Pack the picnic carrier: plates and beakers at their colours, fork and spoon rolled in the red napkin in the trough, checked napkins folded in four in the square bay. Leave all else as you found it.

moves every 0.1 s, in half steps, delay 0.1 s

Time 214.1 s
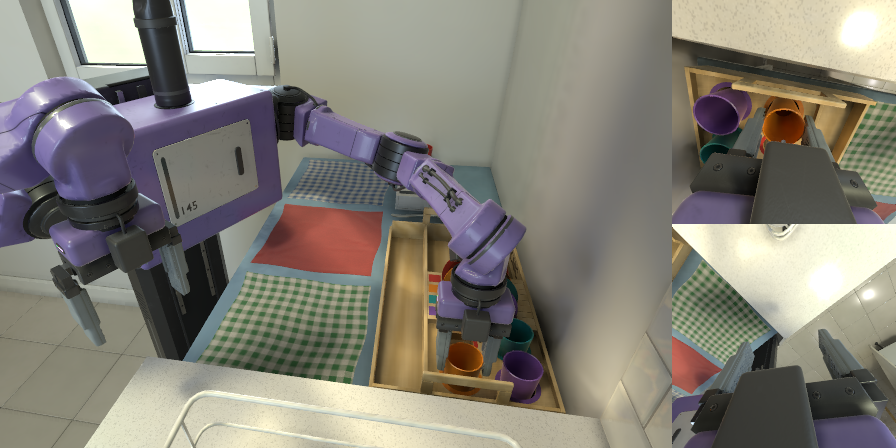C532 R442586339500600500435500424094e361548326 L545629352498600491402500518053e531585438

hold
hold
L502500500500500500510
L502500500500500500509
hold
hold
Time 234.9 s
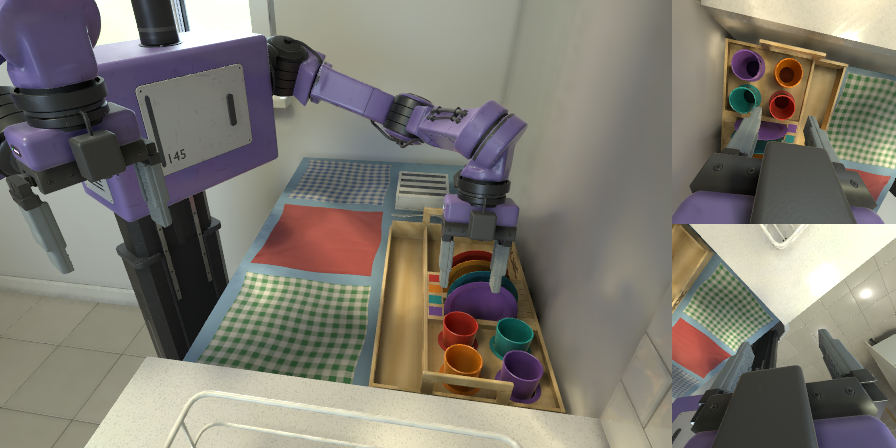C532 R442562339500600500435500424094e361523326 L548605368495597476402499518062e538572462

B500500525
L502500502 B500500540
L504500504 B500500553
R504498504 B500500564
L502500504 B500500571
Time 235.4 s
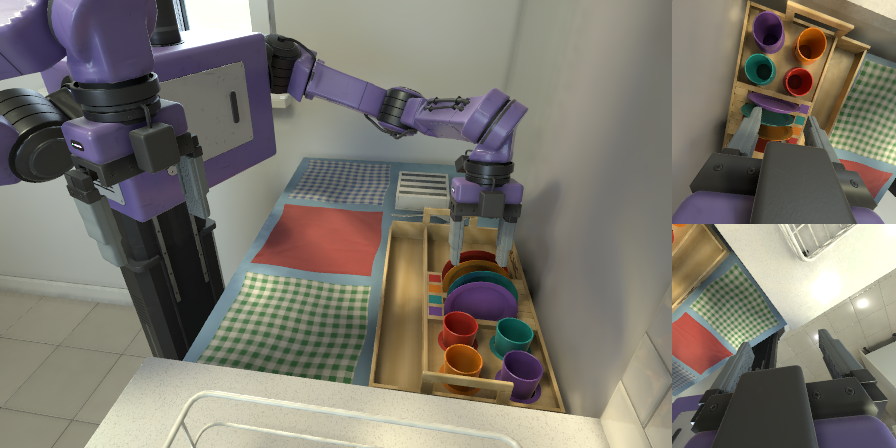C532 R456562343500600500445500417094e373523321 L557605385498597476400499505062e536572474

B500500575
R500500502 B500500576
B500500575
R500500500 B500500569
B500500561
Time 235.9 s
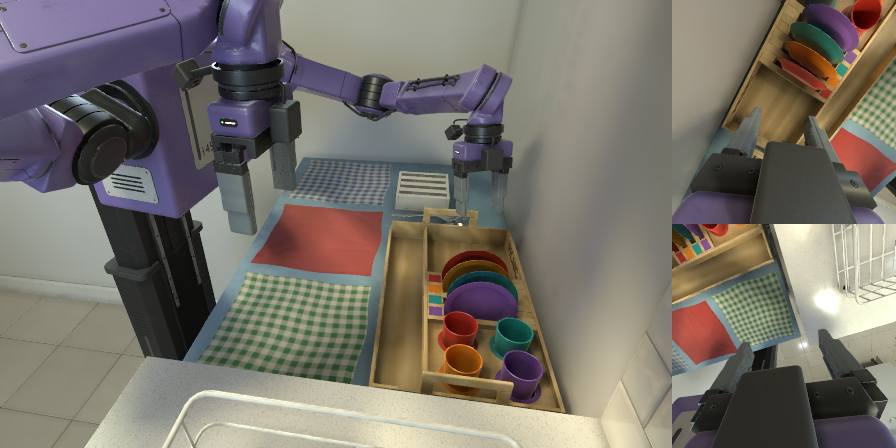C532 R484562358500600500471500404094e415523313 L569605428505597476403499476062e521572509

B500500550
B500500538
B500500523
R498500498 L498498496 B498500508
R496500496 B489500500
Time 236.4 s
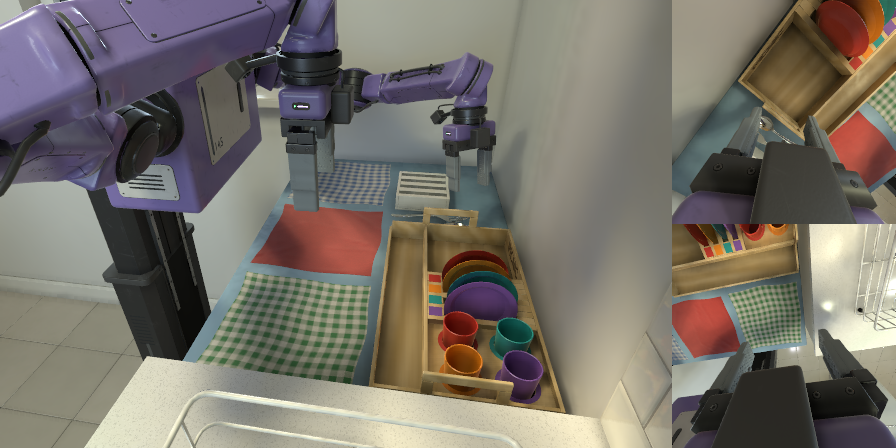C532 R494561367500600500483500401094e430523314 L569605447508597477406499465062e513572521

L498498496 B474500498
B459500498
B448500498
B442500498
B442500498
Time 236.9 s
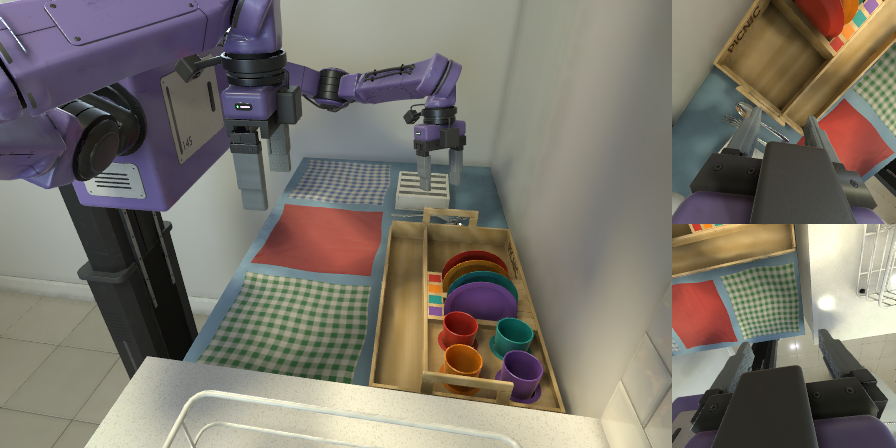C532 R475561369500600500483500402094e415523316 L551605448508597477406499465062e498572523

B449500498
B460500499
B474500499
hold
hold
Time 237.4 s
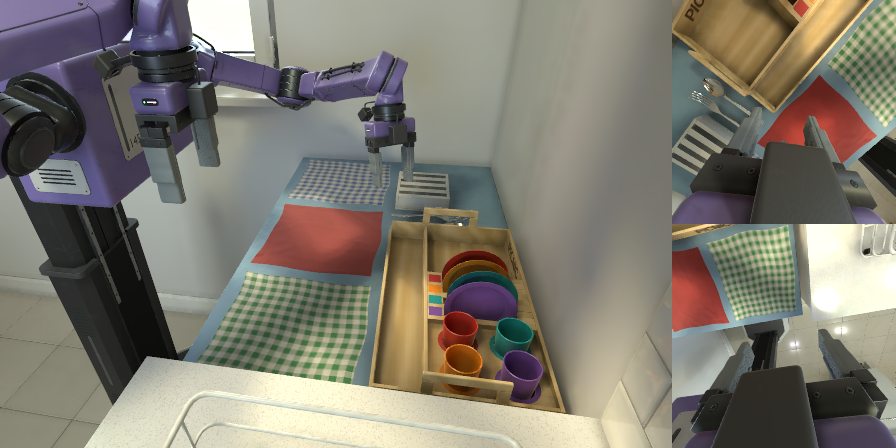C532 R453561373501600500482500402094e391523320 L530604452508597477406500466062e475572527

hold
hold
hold
hold
hold
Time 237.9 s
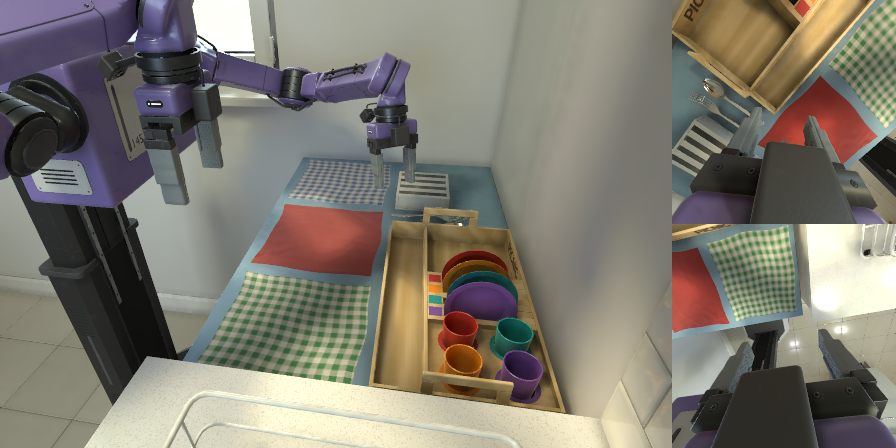C532 R454561372500600500482500402094e390523320 L531604451508597477406500466062e475572527

hold
L506506504500494500497
L508508510500486500500
L511512519500474500497
L517516525500464500500
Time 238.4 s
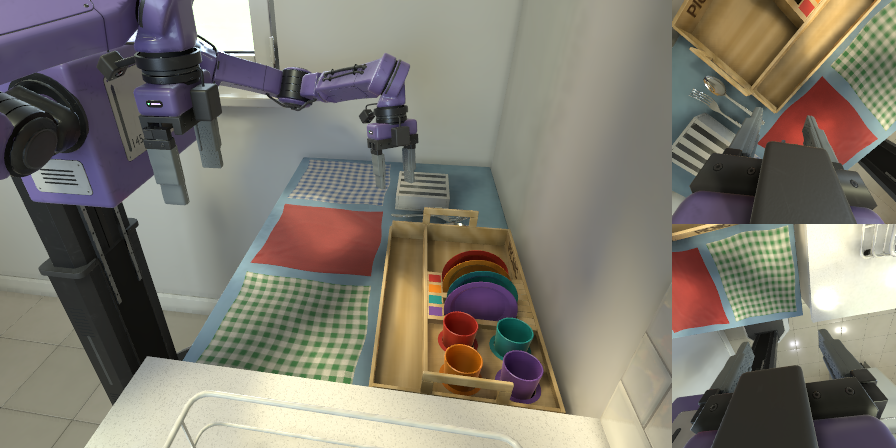C532 R454562372500600500482500402094e390523320 L532605452509597478408500462056e475572527

L523520531500460500496e493506516
L524520533500458500500e493508514
L522520533500458500495
L523520531500456500500
L523520531500456500496
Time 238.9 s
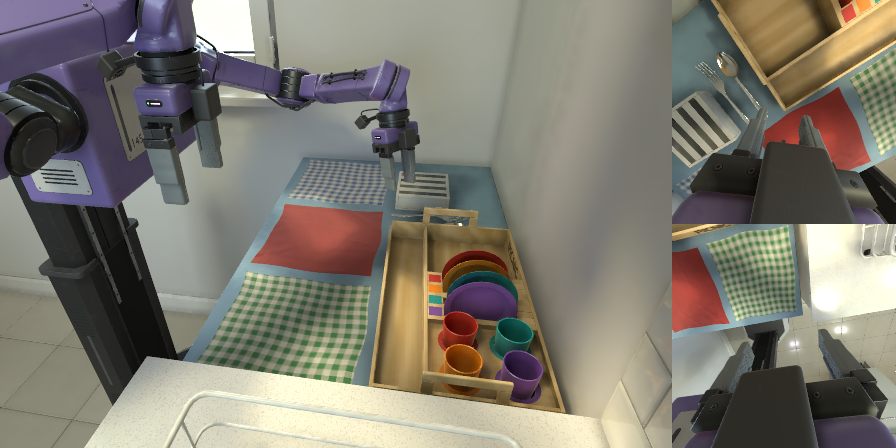C532 R454561372500600500482500402094e390523320 L536610459515597481424499435047e474573531

L523520531500456500500
L523520531500458498496e496506508
L521522531500458498500
L521524531500458500496
L521526529500458500500
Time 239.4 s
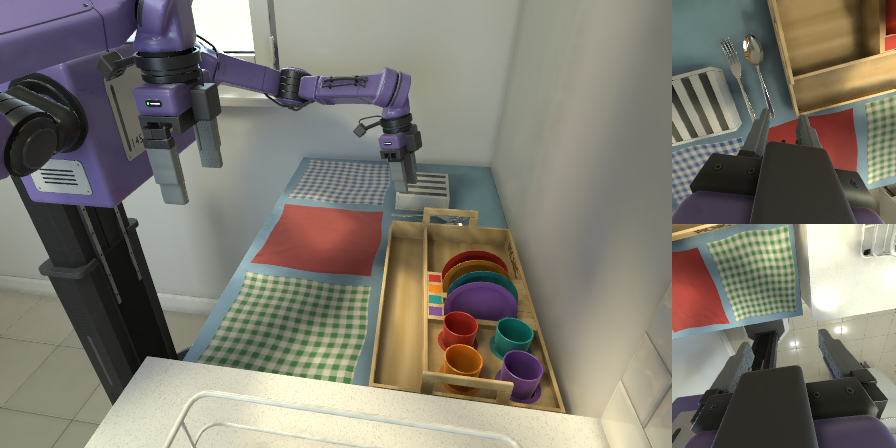C532 R454561372500600500482500402094e390523320 L541614465520597487447500415035e473573533

L523532525500460500497
L525538523500464500495e498512492
L525548517500470500500e499516486
L525556511500474500500e499520480
L528562507500478498500e501518476
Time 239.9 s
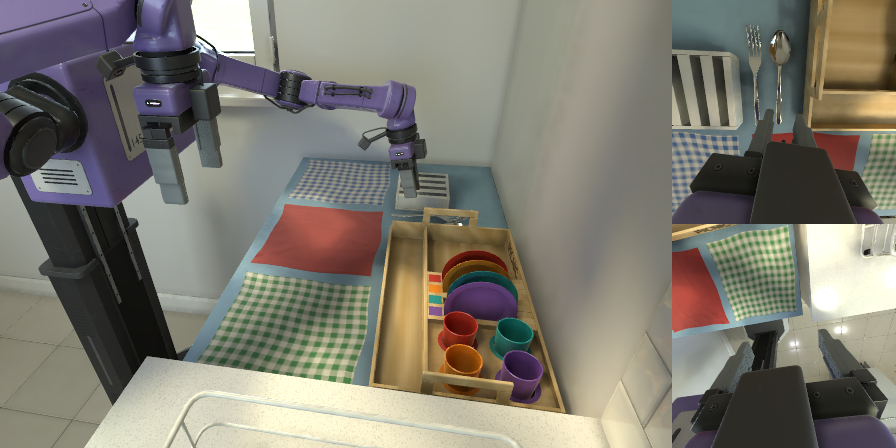C532 R454561372500600500482500402094e390523320 L546622470522597492470499405030e472575531

L526562503500480498500e501518474
L522556503500484498500e501516476
L516544501500488500500
L510526500
hold
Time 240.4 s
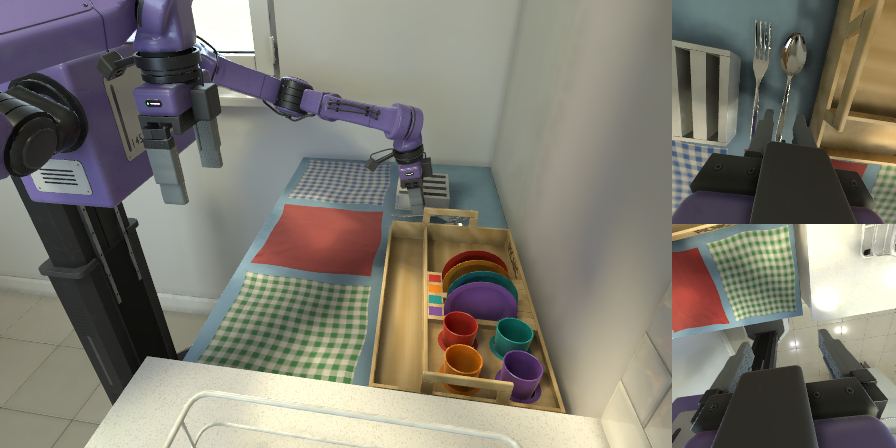C532 R454561372500600500482500402094e390523320 L550633470523597495480499402030e473578527

hold
hold
L500510500500498498497
L500520500
L500536500502498498497
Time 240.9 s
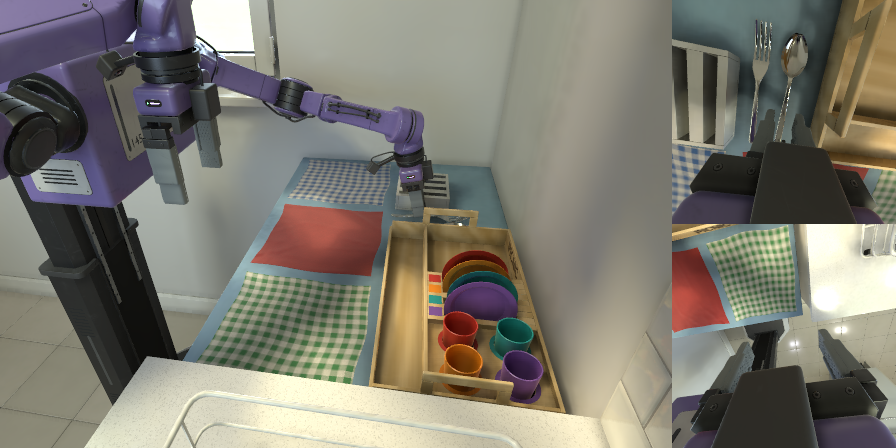C532 R454561372500600500482500402094e390523320 L550634470524597495481500402027e473578526

L500544500
L500546500
L500538498e492516492
L500528500
L498518498
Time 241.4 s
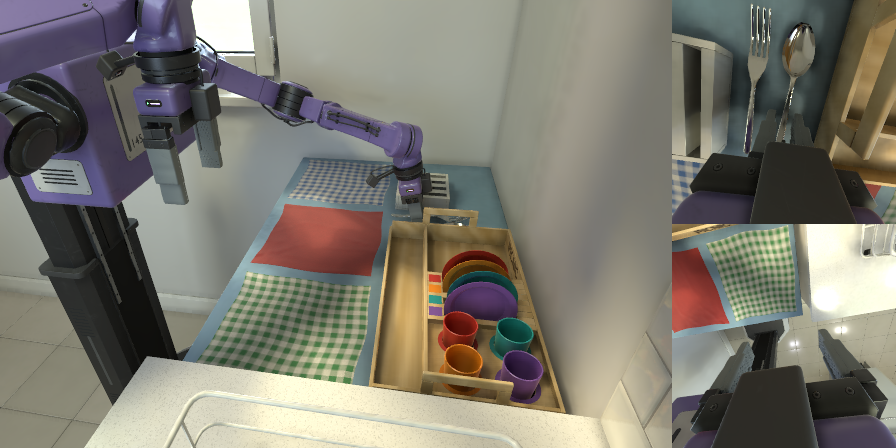C532 R454562372500600500482500402094e390523320 L550642470524597496482501402024e472580525

L500510500
hold
hold
hold
L500500500500500500493
hold
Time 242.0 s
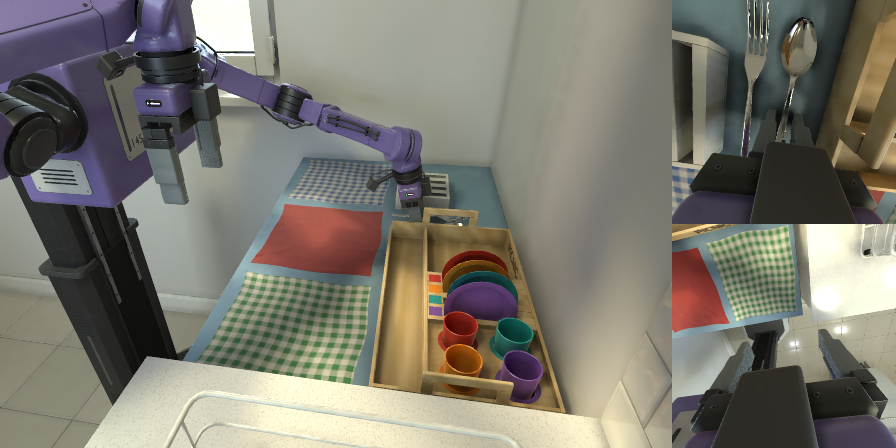C532 R454561372500600500482500402094e390523320 L550644470524597496482501402024e472582524

L500500500500500500493
hold
L500498500500500500496
hold
L500498502500500500497
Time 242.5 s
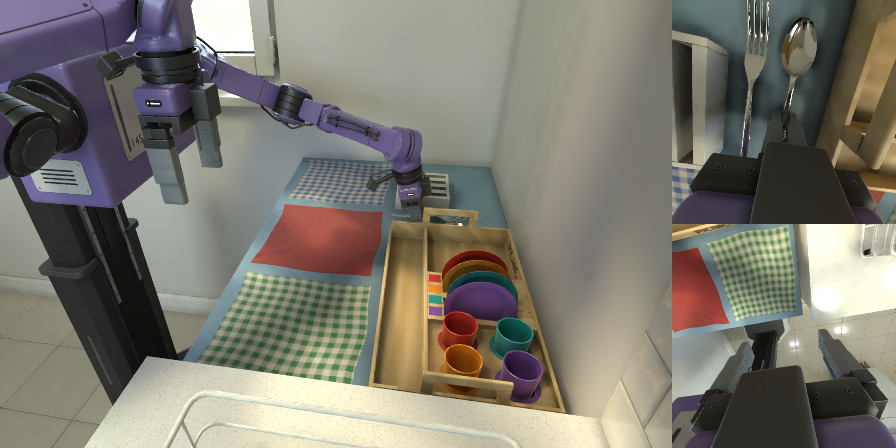C532 R454561372500600500482500402094e390523320 L550644470524597496482501402010e472582524

L500500502
L500500502500500500497
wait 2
L496494500
L494486500
L490474502
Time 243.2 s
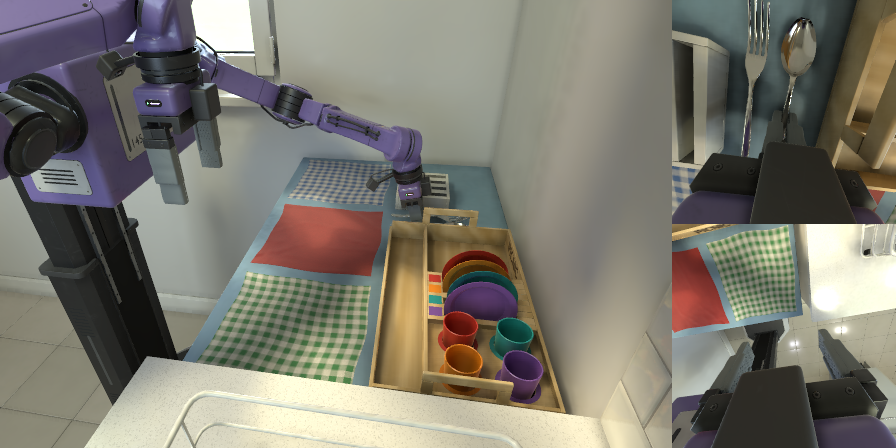C532 R454561372500600500482500402094e390523320 L550644470524597496482501402009e472582524

L488466503
L488464501
L490470502
hold
hold
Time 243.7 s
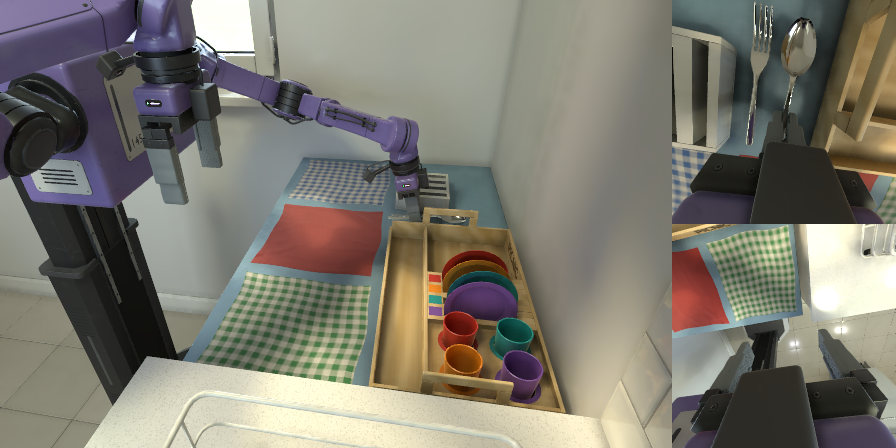C532 R454561372500600500482500402094e390523320 L548638470524597496482501402009e472580528

L498498500
hold
hold
L482490503500502500500e491508516
L462480506500504500500
L432466509500506500500
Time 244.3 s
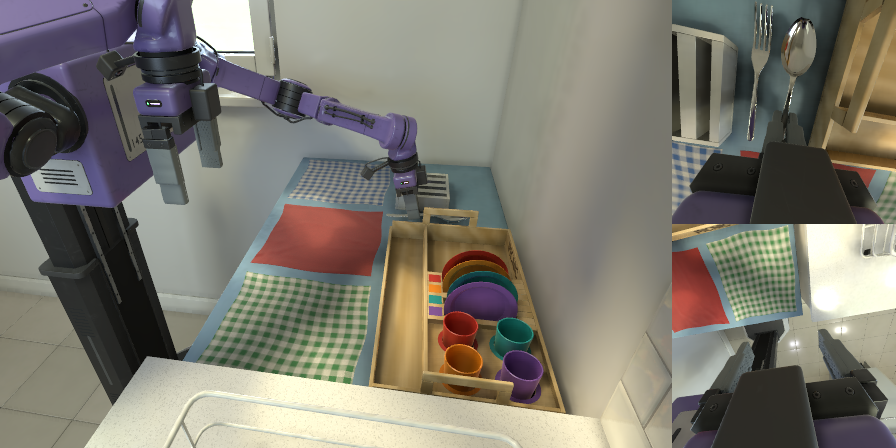C532 R454562372500600500482500402094e390523320 L546637471524597496481501402009e471580529

L409456512500508500500e472494573
L397456511500512500500e466494576
L399462509500518500500e467494568
L422476504500528502500
L448490499500536502500
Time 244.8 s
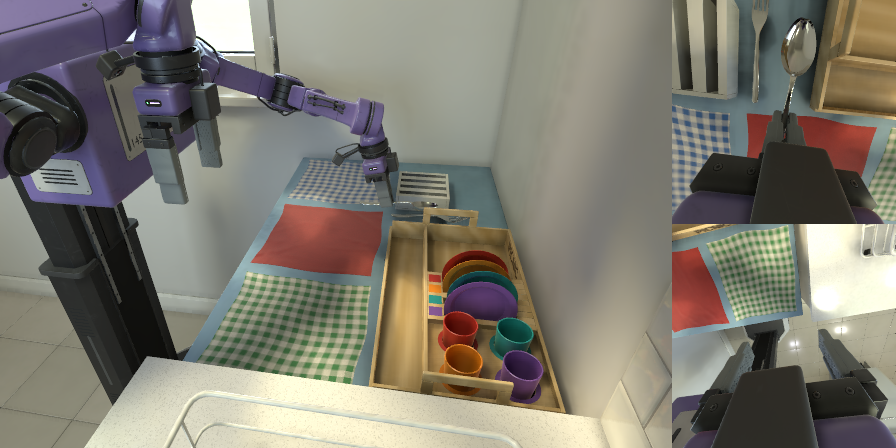C532 R454561372500600500482500402094e390523320 L529628473525597494474501404009e466579542

L468498496500542502500
L476502495500544502500
L478502495500546502500e489504514
L478502495500546502500e489506512
L478504495500546500500e490506510
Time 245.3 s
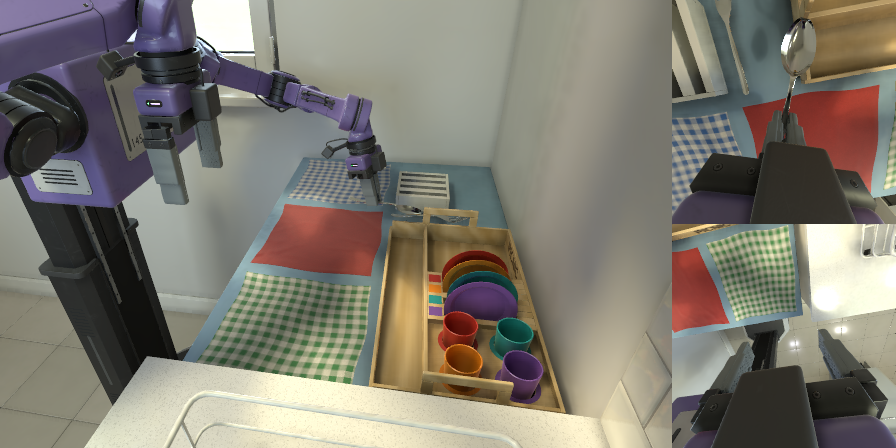C532 R454562372500600500482500402094e390523320 L521628472520597486443500418009e462579548

L478504495500546500500e490504510
L476506495500546500500
L478506495500544500500
L478506495500544500500
L478506495500544500500
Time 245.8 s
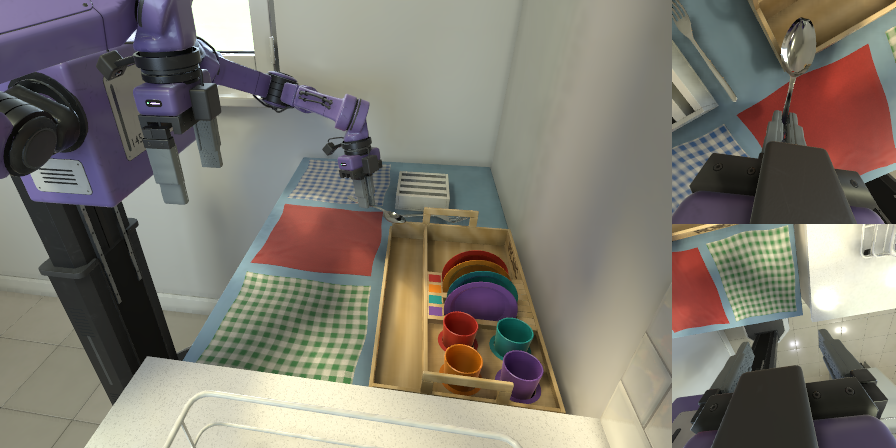C532 R454561372500600500482500402094e390523320 L517629471515597481420500440009e461579550

L476506495500546500500e494506506
L476506495500546500500e494508504
L476506495500546500500e494508502
L478504495500546500500e496506500
L478506495500546500500
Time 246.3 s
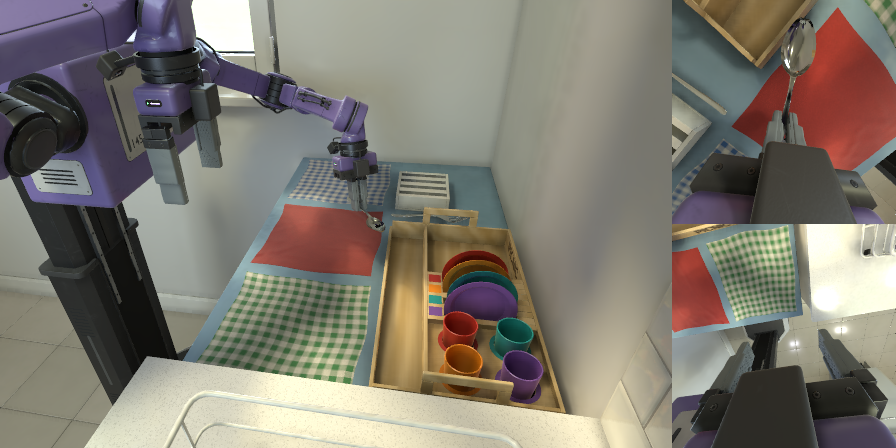C532 R454561372500600500482500402094e390523320 L512630470508597477405500469009e459580551

L478506495500546500500
L478508495500544500500
L480510497500544500500
L480518497498542500500e496510496
L480526497498540500500e494516494
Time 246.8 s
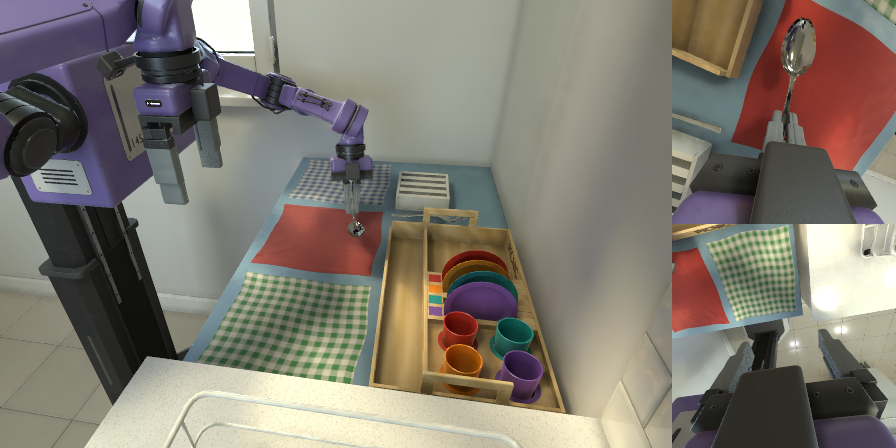C532 R454561372500600500482500402094e390523320 L508632469501597476400500497009e459580550

L482538497500534500500e492520494
L486546497500526500500e492520492
L490546498500516500500e494518492
L494536498e494516494
L498526500
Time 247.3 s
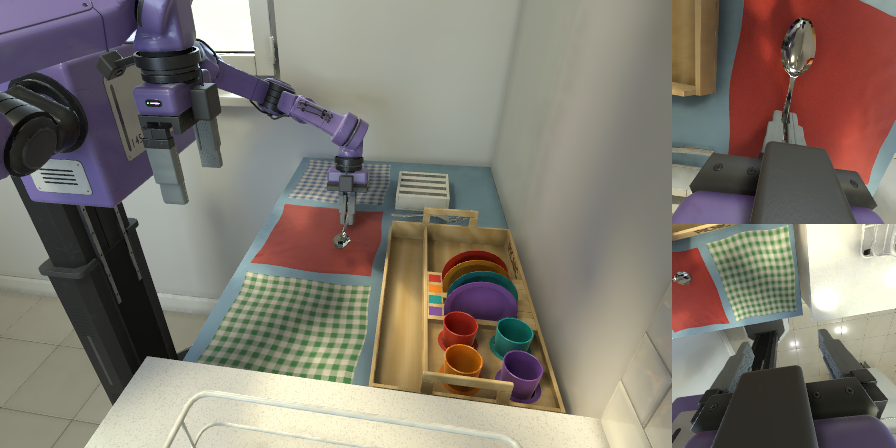C532 R454562372500600500482500402094e390523320 L505641468496597476402500518009e458585549

L500518502
hold
L500504500
hold
hold
hold
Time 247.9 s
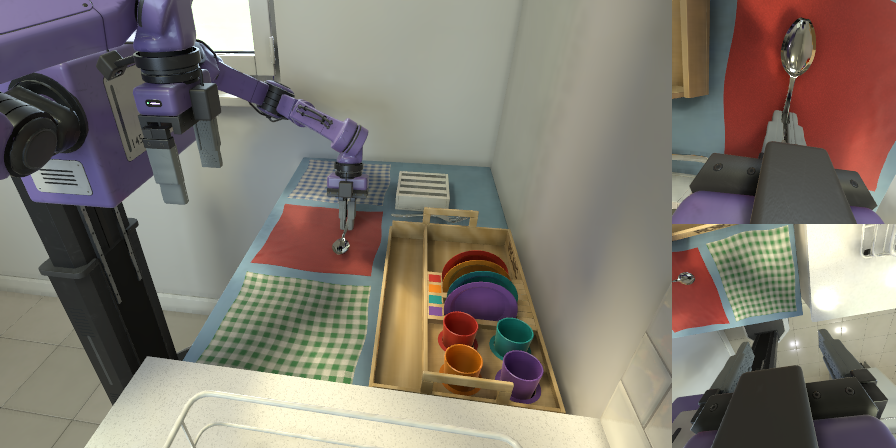C532 R454561372500600500482500402094e390523320 L505643468496597476402500518009e457586549

L500500500500500500512
hold
hold
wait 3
L500490502
L500478502
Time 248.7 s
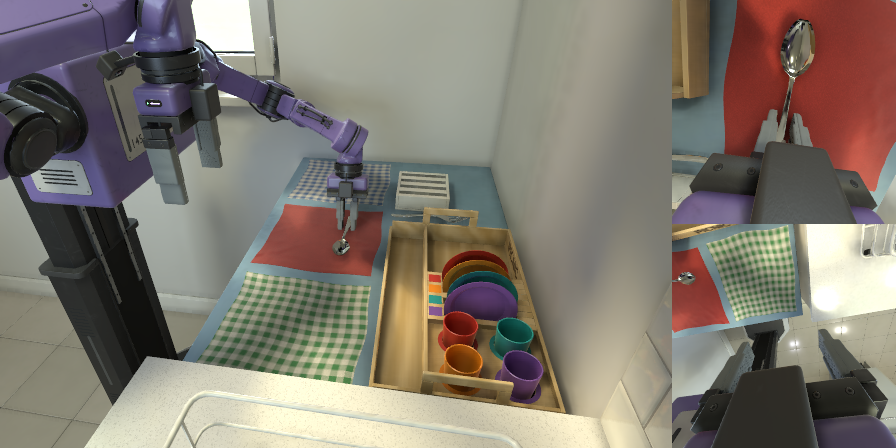C532 R454561372500600500482500402094e390523320 L505643468496597476402500518021e457586549

L502460504
L504450506
L510450508500490500500e506482508
L515460511500480500500
L519472511500468500500
